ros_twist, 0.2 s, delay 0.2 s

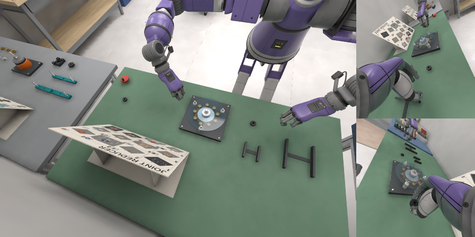R 421 -386 76, -1 0 -100, 50 87 0, 17, tips 15 31 123, 24 63 125, 6 63 125, -10 43 56. L 419 99 102, 0 0 -100, -50 87 0, 35, tips 15 -22 124, 24 -72 125, 6 -71 125, -10 -40 66. Base. Camera 840 -165 696, -42 -24 -88, -36 93 -8

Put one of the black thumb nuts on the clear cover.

right_twist: {linear: {x: 0.136, y: 0.189, z: 0.034}, angular: {x: 0.00, y: 0.00, z: -0.22}}
right_gripper: {position: 0.002}
right_thumb: {thumb_x: 0.000, thumb_y: 0.000, thumb_z: 0.000}
right_index: {index_x: 0.000, index_y: 0.000, index_z: 0.000}
right_middle: {middle_x: 0.000, middle_y: 0.000, middle_z: 0.000}
right_ring: {ring_x: 0.000, ring_y: 0.000, ring_z: 0.000}
left_twist: {linear: {x: 0.000, y: 0.000, z: 0.000}, angular: {x: 0.00, y: 0.00, z: 0.00}}
left_gripper: {position: 0.035}
left_thumb: {thumb_x: 0.000, thumb_y: 0.000, thumb_z: 0.000}
left_index: {index_x: 0.000, index_y: 0.000, index_z: 0.000}
left_middle: {middle_x: 0.000, middle_y: 0.000, middle_z: 0.000}
left_ring: {ring_x: 0.000, ring_y: 0.000, ring_z: 0.000}
cmd_vel: {linear: {x: 0.000, y: 0.000}, angular: {z: 0.00}}
